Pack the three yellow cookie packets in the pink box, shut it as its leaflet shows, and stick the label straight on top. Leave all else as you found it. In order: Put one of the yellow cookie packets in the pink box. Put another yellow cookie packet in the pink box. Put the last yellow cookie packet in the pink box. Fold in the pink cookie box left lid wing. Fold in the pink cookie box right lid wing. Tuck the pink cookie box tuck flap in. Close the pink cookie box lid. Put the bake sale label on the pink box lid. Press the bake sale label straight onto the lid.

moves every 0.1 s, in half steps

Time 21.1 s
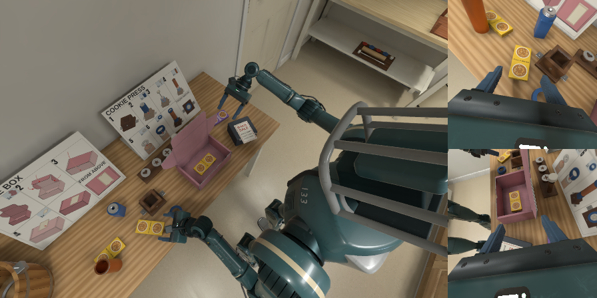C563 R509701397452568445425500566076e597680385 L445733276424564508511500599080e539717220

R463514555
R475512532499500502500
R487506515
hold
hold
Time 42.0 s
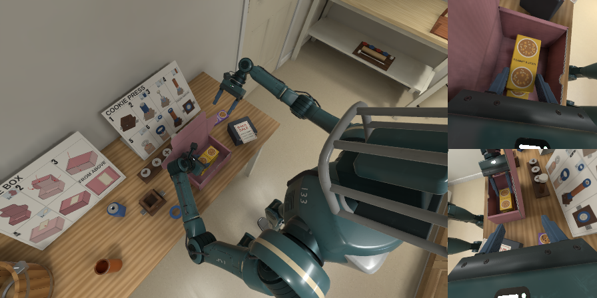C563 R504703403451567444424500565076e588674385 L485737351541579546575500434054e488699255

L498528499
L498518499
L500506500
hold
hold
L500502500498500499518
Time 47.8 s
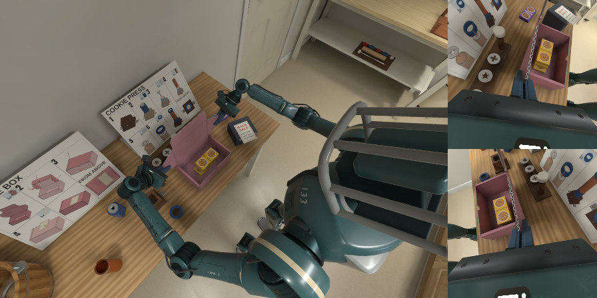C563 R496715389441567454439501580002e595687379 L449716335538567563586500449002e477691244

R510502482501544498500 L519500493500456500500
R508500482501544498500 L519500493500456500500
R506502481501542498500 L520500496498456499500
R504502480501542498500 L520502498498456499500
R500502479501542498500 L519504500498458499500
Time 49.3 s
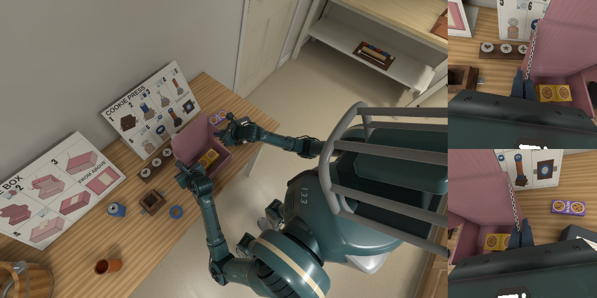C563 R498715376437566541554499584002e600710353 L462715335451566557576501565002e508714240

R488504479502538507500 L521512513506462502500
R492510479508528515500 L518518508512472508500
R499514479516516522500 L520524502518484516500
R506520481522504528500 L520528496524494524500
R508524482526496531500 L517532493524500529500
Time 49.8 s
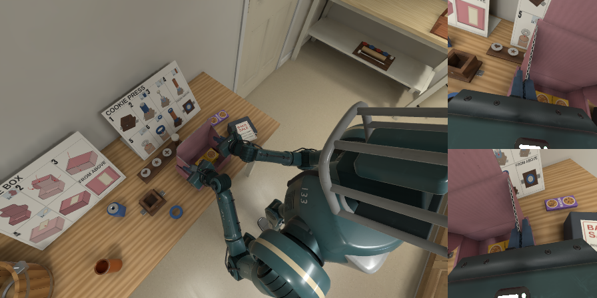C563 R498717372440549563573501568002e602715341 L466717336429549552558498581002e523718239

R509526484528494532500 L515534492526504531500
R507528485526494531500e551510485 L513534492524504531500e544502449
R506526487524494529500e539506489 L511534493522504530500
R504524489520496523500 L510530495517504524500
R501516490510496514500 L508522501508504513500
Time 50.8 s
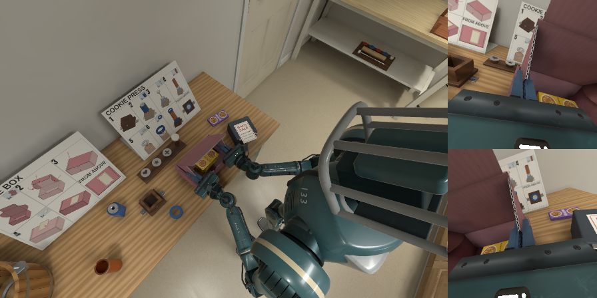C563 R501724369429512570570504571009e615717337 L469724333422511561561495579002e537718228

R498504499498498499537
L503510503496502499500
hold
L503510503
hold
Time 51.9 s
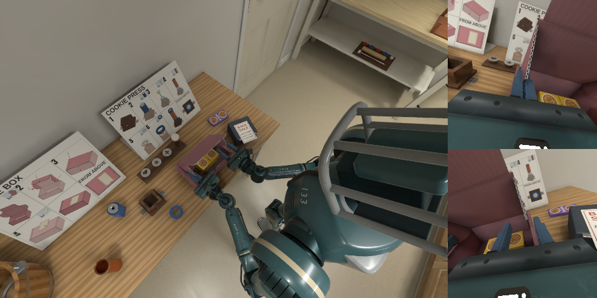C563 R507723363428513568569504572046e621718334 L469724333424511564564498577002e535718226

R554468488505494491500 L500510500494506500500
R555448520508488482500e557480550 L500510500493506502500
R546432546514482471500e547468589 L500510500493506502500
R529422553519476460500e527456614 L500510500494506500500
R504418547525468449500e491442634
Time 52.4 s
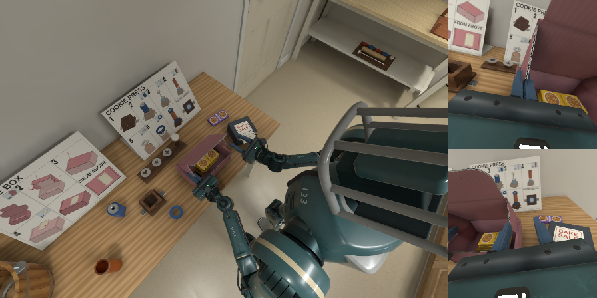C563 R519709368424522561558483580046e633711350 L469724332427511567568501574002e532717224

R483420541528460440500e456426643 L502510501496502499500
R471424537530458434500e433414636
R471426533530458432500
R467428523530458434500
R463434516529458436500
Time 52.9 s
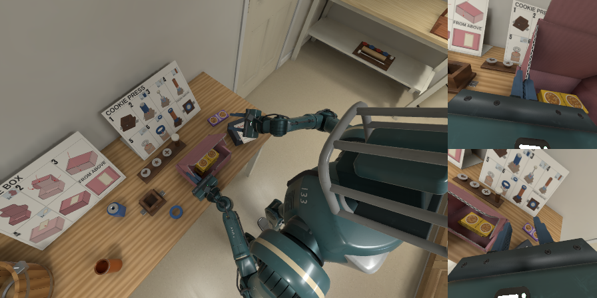C563 R513688378427553542505442581046e616689382 L469724332427511567568502573002e532717223

R455450490528460440500
R446468464523464447500
R439484442521470454500
R438496432519476462500
R444504432515480467500
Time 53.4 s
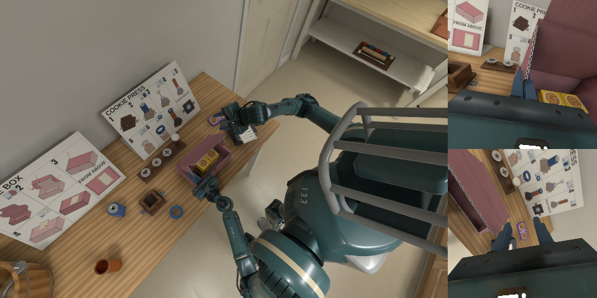C563 R498680368446576536453437561046e585672384 L469724332427511567568502573002e532717223

R453506439512482470500
R468512450507488479500
R481518456504492487500
R493526464500496494500
R500530466497500497500
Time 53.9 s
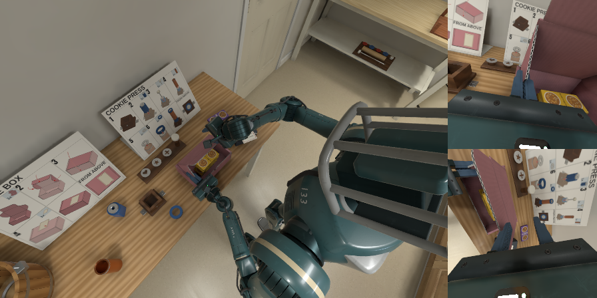C563 R491684354456582536436443552046e570668377 L469724332427511568568502573002e532717223

R510538474495500496500
R515540480495500496500
R513546487495500496500 L501508503
R506552496497500495500
R497554503497500495500
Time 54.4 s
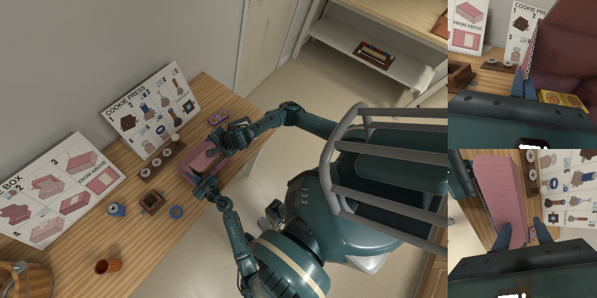C563 R494694349459585533434447554046e571673375 L469724332427510567568502573002e532717224

R491552510497500497500
R486550512495500496500
R482548515494500494500
R481544515486500485500
R481540515480500477500
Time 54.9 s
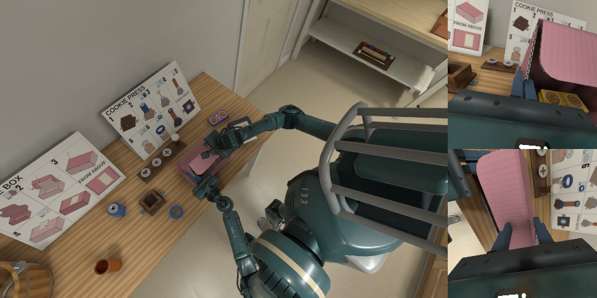C563 R491705352466590528430456557046e572677373 L469724332427511567568502574002e532717224

R481538515479500474500
R482534515480502477500 L502508501497502497500
R488522511487502487500
hold
hold
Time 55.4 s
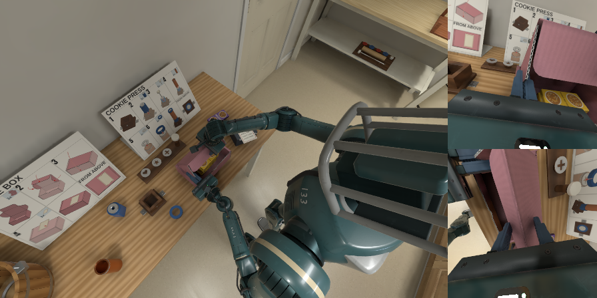C563 R488712354482597515425476562046e567675370 L469724332427511567568503573002e532717223

hold
L500500500500500500500
hold
hold
hold
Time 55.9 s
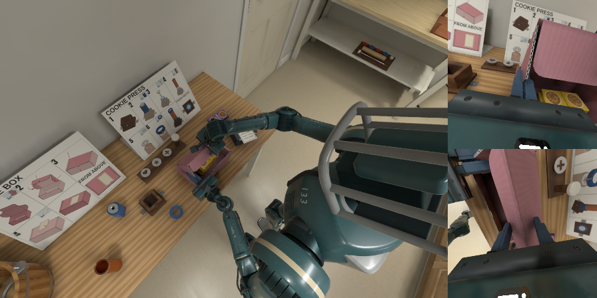C563 R488712354481597515425476562046e567675370 L469724332427511567568503574002e532717224

R499502502500500500495 L500500500500500500514
R500500500 L503500499
R500500500500500500493 L515502486499502497500
L531502470
L542496455
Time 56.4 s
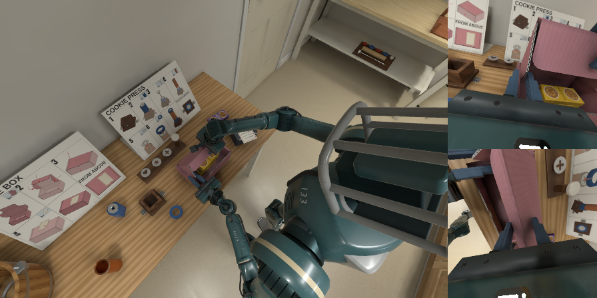C563 R488711354481597515425476562040e567675370 L473725328427512568568503573016e534717220

R501502498502498501500 L544490449499504497500
R506508496506498506500 L537478449494516494500
R509516492512500514500 L525464454488528492500
R511520491515500518500 L512456464485538489500
R511522491513500517500 L502454473482546486500e333410419
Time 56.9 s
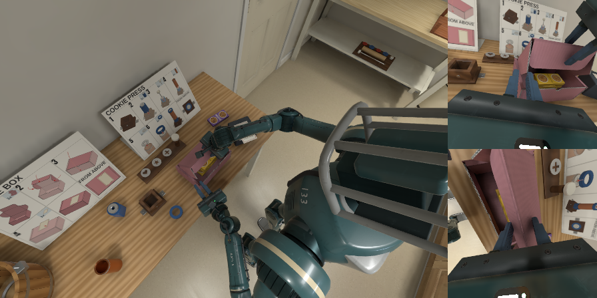C563 R489714353471593524428463559040e571678371 L480717316445524580583503556016e523707199

R509522492513500517500 L497456491478548484500e319388448
R509526492515500519500 L494460504473548485500e321370482
R508526494515500519500 L488474524472542489500e352386517
R508526494513500517500 L482486543471538491500e390422547
R506524496513500517500 L479492558471534493500e420462571
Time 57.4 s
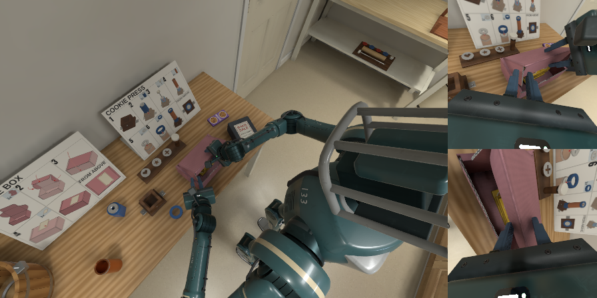C563 R492719351456582536436443552040e577684372 L478710321482548586598502519016e483680197

R506526496515500518500 L479496571471534493500e440494590
R506526496515500518500 L485500573473534493500e454506599
R505528491513498517500 L492504565477530495500e463502589
R504520495512498516500 L499512544482522496500
R503512497 L504522520490514499500
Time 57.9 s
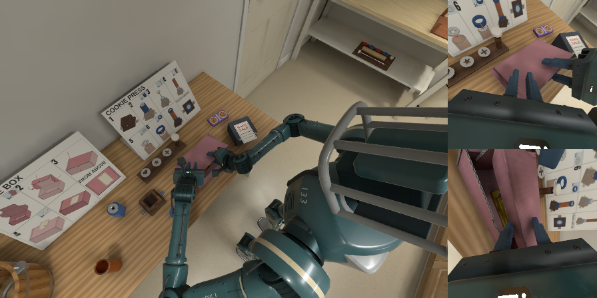C563 R493724350444569545446428544040e582689372 L475711337504566575600500494016e472679219

L508530502
L508530494498502499500
L506526494
L503514497
hold
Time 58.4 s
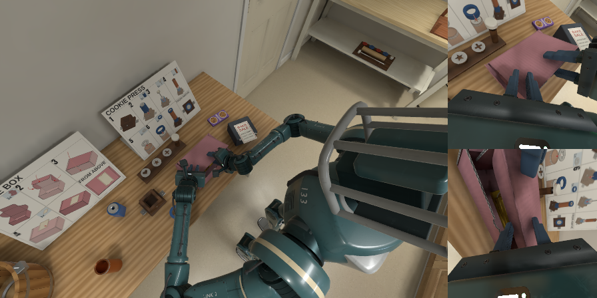C563 R493724350444569545446428544040e583689372 L476717336506567574600500492016e472681219

hold
R500502500500500500514
hold
R498500499
hold
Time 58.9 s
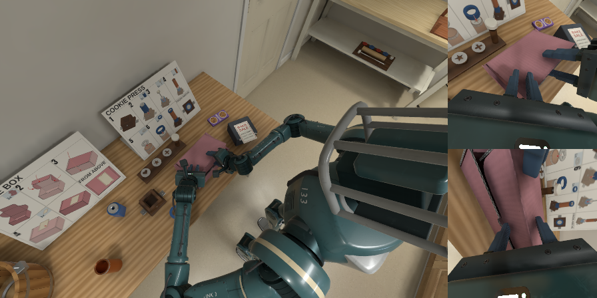C563 R493724350444569545446428544054e583689372 L477717336506567574600500492016e472681219

hold
R508488494 L501502498
R522474484
R533460475
R539454470 L500502500
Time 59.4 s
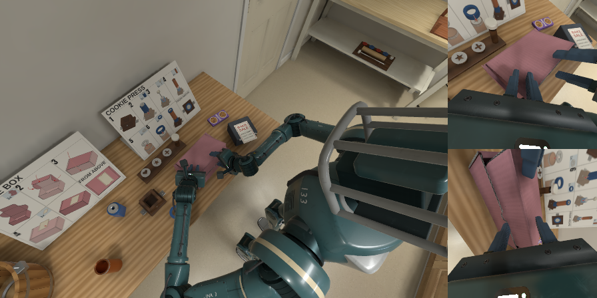C563 R498718346444569545446428544054e583689372 L477717336506567574600500492016e472681219

R550458480502506501500 L498508506500504500500
R564470497506512502500 L494516511500508500500
R581494524509520505500 L499522510
R594514547512528508500 L505526504
R601524560513532511500e573510521 L511530497
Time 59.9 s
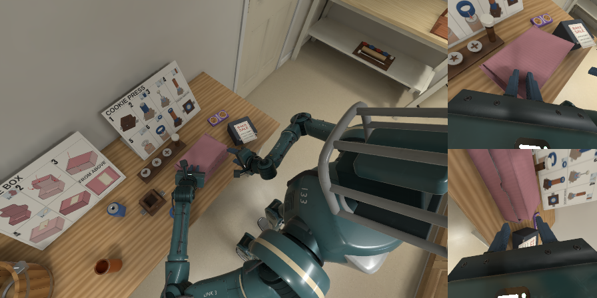C563 R518715350449563559458422547054e592691375 L477722337509567574599500489016e473682221

R604526563513534511500e577506521 L511530497
R602526562513532511500e579506517 L513528498500502500500
R595524556514530509500e574504511 L512528495
R578518544510526507500e559502506 L509526497
R559514534509520505500 L509526497
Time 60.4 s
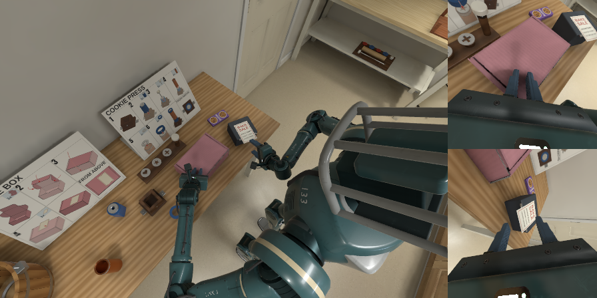C563 R542720364462552577477414546054e611692379 L480728336509567574599500488016e475685220

R532508519 L507520498
R512504508502504501500
hold
hold
R498500499 L500490500
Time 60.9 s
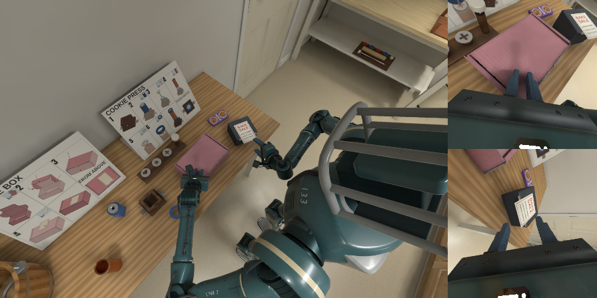C563 R545721366464550579479413546054e615692379 L481730336509566574599500488016e475686220

L497470501
L486450512502502501500
L474446521504504499500
L462450528509508499500
L456456532511510499500
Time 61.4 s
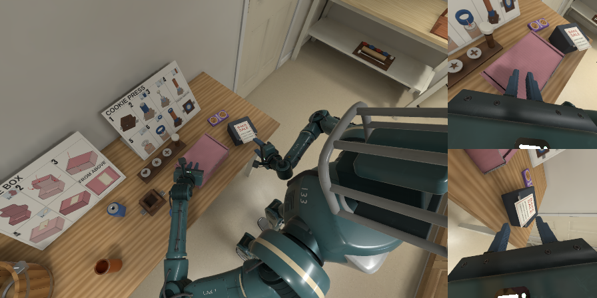C563 R545721366464550579479413546054e614692379 L475718340512564576599500484016e472682222

L456462532509508499500
L466470527507506498500
L480482517504504499500
L492492506
hold
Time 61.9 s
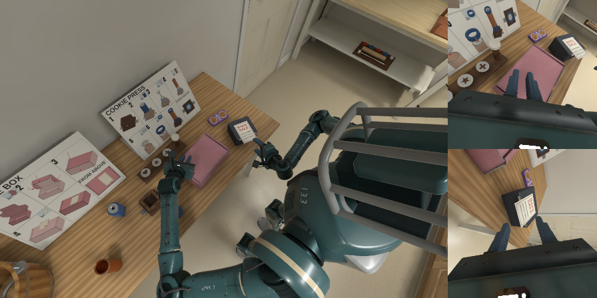C563 R545721366464550579479413546054e614692379 L468712345516560578598500480016e470681227

hold
R498510508511500506478
R497522516522500511500e508512488
R496528518527502513500e516524478
R496528518529502514500e519528474
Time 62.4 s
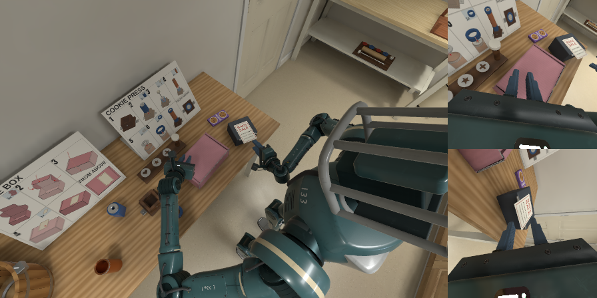C563 R544726369461535586486406532032e616694377 L468712345516560578598500480016e470681227

R495526522527500513500e519526474
R495524523524498510500e519520479
R491516527517500507500e518516483 L500500500
R489512528509500505500e518512485
R487508527e516508488
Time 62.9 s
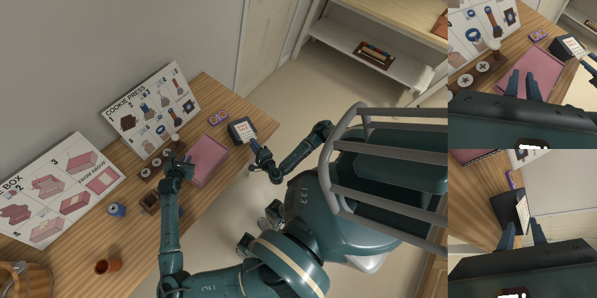C563 R542730376459517590493402516032e621700371 L468713345516560578598500480016e470681227

R490504526
R493502517
hold
hold
hold
R500500500500500500468
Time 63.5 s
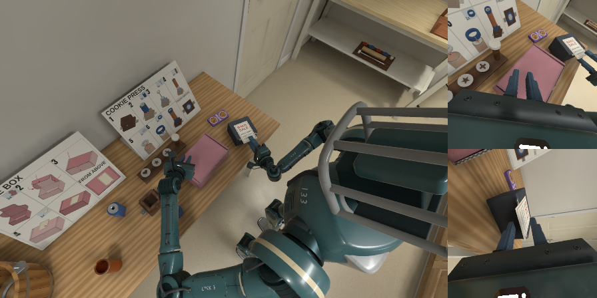C563 R541731379459518590493402516032e622700371 L468713345516560578598500480016e470681227

hold
hold
hold
hold
hold
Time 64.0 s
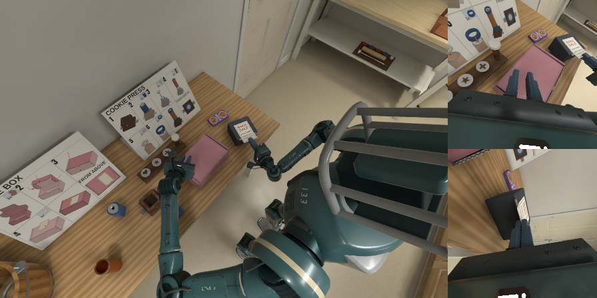C563 R541730379459517590493401515000e622700371 L469712345516560578598500480016e470681227

hold
hold
R503494499
R503476497
R504458493
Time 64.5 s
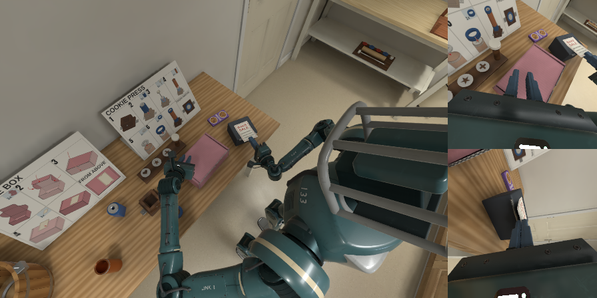C563 R541727379459517590493402516000e622699372 L468713345516560578598500480016e470681227

R503450490
R495450490500498500500e505502497
R483452486500496500500e501508492
R460462474500490500500
R430476463502482501500
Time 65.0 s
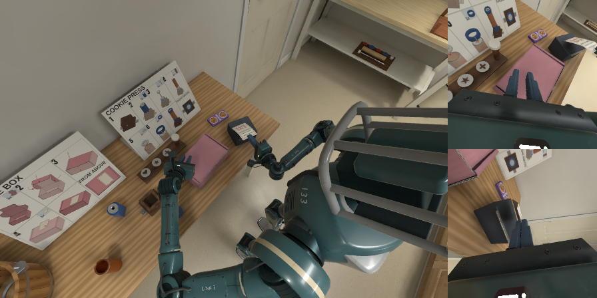C563 R535715374455518587492402516000e621700371 L469712345516560578598500480016e470681227

R407490455502476501500
R398494452500472500500e435506492
R396494450500472500500e433500491
R399496449500472500500e434498489
R399496449500472500500e437498488
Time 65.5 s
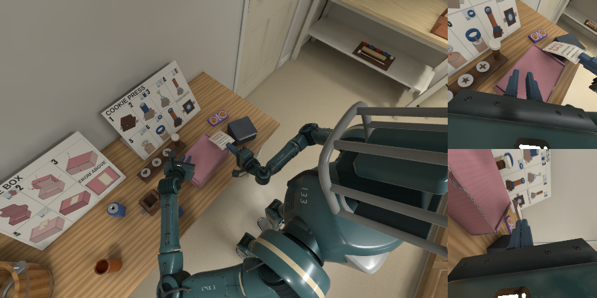C563 R509714361435517574489401513000e604701368 L468713345516560578598500480016e470680227

R401496449500472500500e437494486
R412496455500476500500e445492487
R431496465500480500500e459492491
R459500478498486499500e476496496
R482500490e490496499
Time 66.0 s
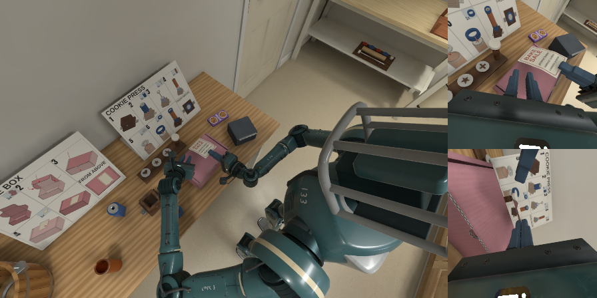C563 R491713352423518562486402511000e591700365 L468713345516560578598500480016e470681227

hold
hold
hold
hold
R504516501 L507508517500502500484
R506530502 L516516535498502499500
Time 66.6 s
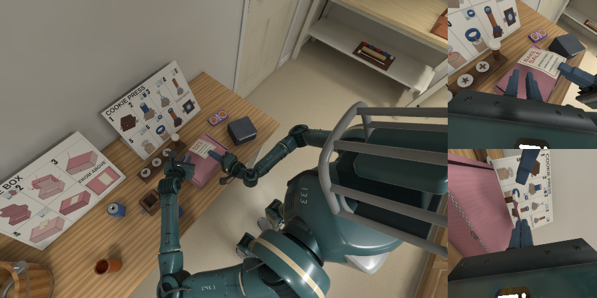C563 R491714352423518562486402511000e592700365 L469713346516560578598500479013e470681228

R507536504 L524520550
R506530502 L525520554496500501500
R506526500 L526522557
R505522497 L524524556496502501500
R505520497 L522524549
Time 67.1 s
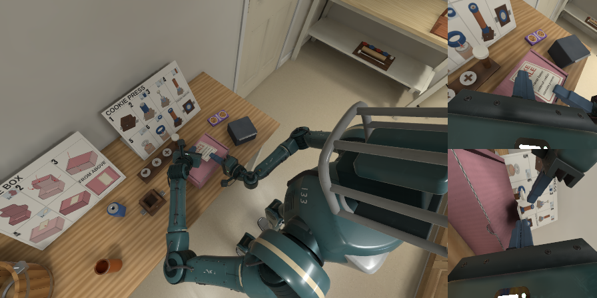C563 R493722352423518562486402511000e594702363 L476719360517563576598499478000e473685243

R503520497 L519524540497500501500
R503512497 L512524527497500501500
L507522517
L502524507
L499524502
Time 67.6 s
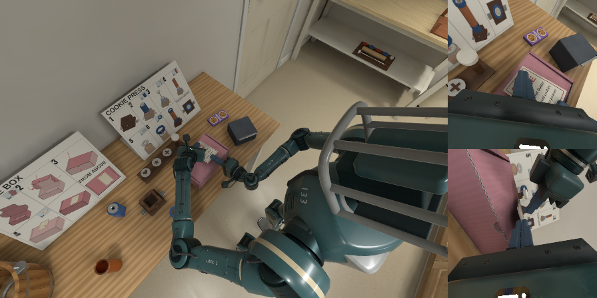C563 R493724352423518562486402511000e594703363 L479725367517564575597500477000e475688250

L500524500
L500522500
L500516500
hold
hold
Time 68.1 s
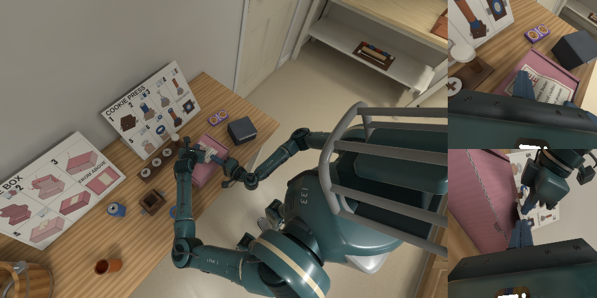C563 R493724352423518562486402511000e594703363 L479729367517564575597500477000e477689251

R500498500500500500520
R500496500
R500494500
R501494498
R514496490
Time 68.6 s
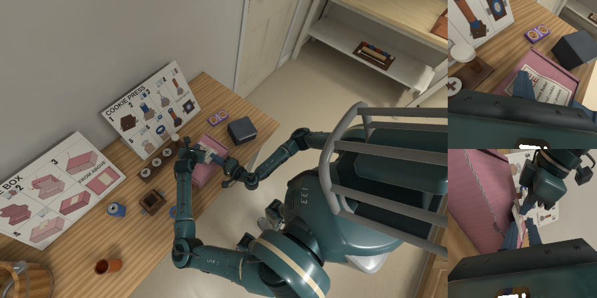C563 R493723352423518562486402511020e594702363 L479729367517564575597500477000e477689251

R525498481
R529502488497490491500e522492522
R521500507491480482500e530472550
R507500530488470473500
R499502542487464469500
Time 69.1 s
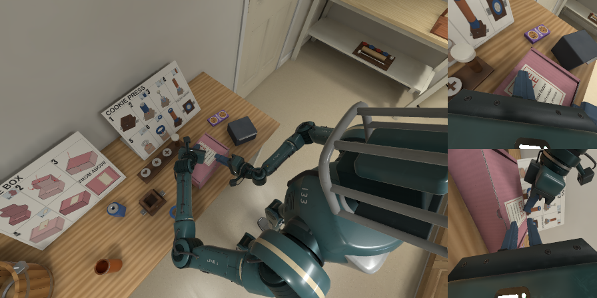C563 R499723352419530550473405514020e601698371 L479729367517564575597500478000e477689251

R495500547486462466500
R496498545486462466500
R499500544485464468500
R500504538486468472500
R500512527489478482500
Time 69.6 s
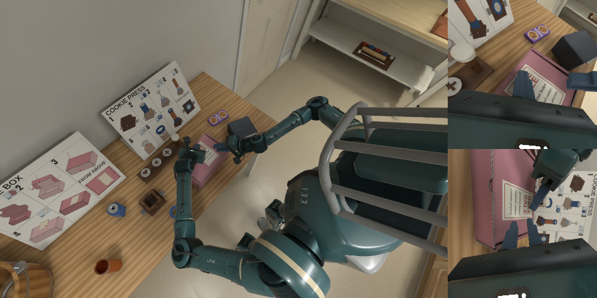C563 R498723363420558518443418511020e607677389 L479729367517564575597500478000e477689251

R500522515495488490500
R500530506
R500528500 L501506496
R501520498 L510506489
L521508481
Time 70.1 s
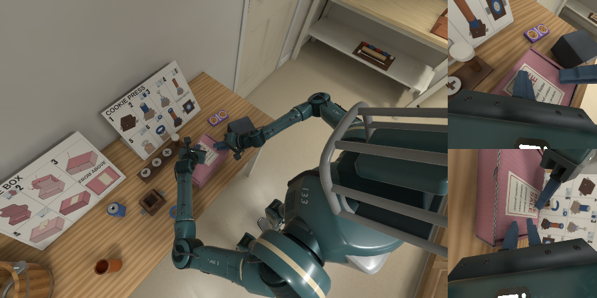C563 R498727365421560512440420509019e607675389 L480729366517564575597500477000e477689250

L526508477
L529508476e497502476
L529508476
L529508476
L529508474
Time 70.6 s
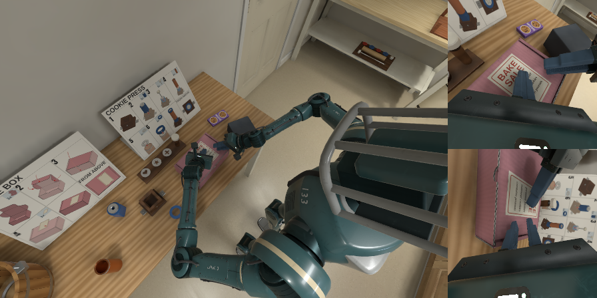C563 R498727365421560513440420509019e607676389 L487729360517563575597500478000e477691243

L529508474
L529510476
L529510476497500501500
L529510476
L526510477
